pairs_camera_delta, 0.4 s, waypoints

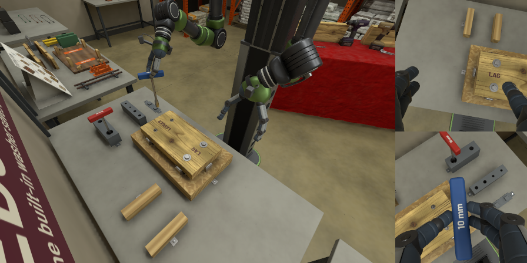R -198 -251 758, -45 69 57, -26 -71 65, 17, tips 0 -19 145, 12 16 147, -12 16 147. L 131 -19 558, -31 86 40, -77 -48 42, 120, tips 0 70 145, 12 -68 147, -12 -68 147. Base. Camera 1525, 2 -68 -73

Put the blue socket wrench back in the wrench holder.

R: position x=-161 y=-22 z=+40 rotation rx=-0.4 ry=-16.3 rz=-17.1 grip=-15 thumb thumb_x=+0 thumb_y=+9 thumb_z=-3 index index_x=+0 index_y=-8 index_z=-3 middle middle_x=+0 middle_y=-8 middle_z=-3 | L: position x=-1 y=+1 z=+0 thumb thumb_x=+0 thumb_y=+0 thumb_z=+0 index index_x=+0 index_y=+0 index_z=+0 middle middle_x=+0 middle_y=+0 middle_z=+0 | base forward=+0 left=+0 turn_left=+0.0
